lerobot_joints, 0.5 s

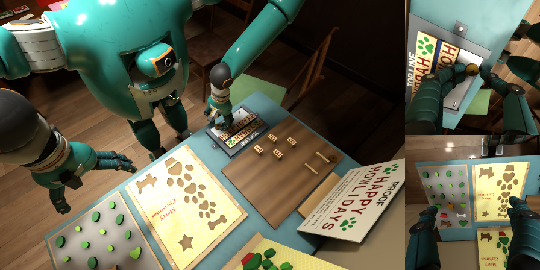R joints 114 90 -91 121 111 -86 -38, 371 -289 264, 0 0 -100, 0 100 0, 126, tips 0 -75 146, 12 74 147, -12 74 147. L joints 113 48 -121 130 -99 48 -57, 304 122 48, -1 0 -100, -93 -36 1, 26, tips 0 22 146, 12 -21 147, -12 -21 147. Torso joints 476. Base. Camera 617 -188 664, -43 32 -85, 63 78 -3
{"right_j1.pos": 113.7, "right_j2.pos": 90.4, "right_j3.pos": -90.6, "right_j4.pos": 121.1, "right_j5.pos": 111.0, "right_j6.pos": -85.7, "right_j7.pos": -37.9, "right_grip.pos": 100, "right_thumb_x.pos": 0.0, "right_thumb_y.pos": -74.9, "right_thumb_z.pos": 145.6, "right_index_x.pos": 11.5, "right_index_y.pos": 73.6, "right_index_z.pos": 146.7, "right_middle_x.pos": -11.5, "right_middle_y.pos": 73.6, "right_middle_z.pos": 146.7, "left_j1.pos": 113.4, "left_j2.pos": 47.8, "left_j3.pos": -120.7, "left_j4.pos": 130.2, "left_j5.pos": -99.3, "left_j6.pos": 47.6, "left_j7.pos": -56.8, "left_grip.pos": 20, "left_thumb_x.pos": 0.0, "left_thumb_y.pos": 22.0, "left_thumb_z.pos": 145.5, "left_index_x.pos": 11.5, "left_index_y.pos": -20.7, "left_index_z.pos": 147.0, "left_middle_x.pos": -11.5, "left_middle_y.pos": -20.7, "left_middle_z.pos": 146.8, "t1.pos": 476.5, "forward.pos": 0.0, "left.pos": 0.0, "turn_left.pos": 0.0}

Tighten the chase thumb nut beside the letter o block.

{"right_j1.pos": 113.8, "right_j2.pos": 90.5, "right_j3.pos": -90.5, "right_j4.pos": 121.1, "right_j5.pos": 111.0, "right_j6.pos": -85.8, "right_j7.pos": -37.9, "right_grip.pos": 100, "right_thumb_x.pos": 0.0, "right_thumb_y.pos": -74.9, "right_thumb_z.pos": 145.6, "right_index_x.pos": 11.5, "right_index_y.pos": 73.6, "right_index_z.pos": 146.8, "right_middle_x.pos": -11.5, "right_middle_y.pos": 73.6, "right_middle_z.pos": 146.8, "left_j1.pos": 109.2, "left_j2.pos": 49.7, "left_j3.pos": -115.8, "left_j4.pos": 130.2, "left_j5.pos": -99.9, "left_j6.pos": 51.9, "left_j7.pos": 6.3, "left_grip.pos": 21, "left_thumb_x.pos": 0.0, "left_thumb_y.pos": 22.1, "left_thumb_z.pos": 145.5, "left_index_x.pos": 11.5, "left_index_y.pos": -20.6, "left_index_z.pos": 147.0, "left_middle_x.pos": -11.5, "left_middle_y.pos": -20.6, "left_middle_z.pos": 146.9, "t1.pos": 476.6, "forward.pos": 0.0, "left.pos": 0.0, "turn_left.pos": 0.0}
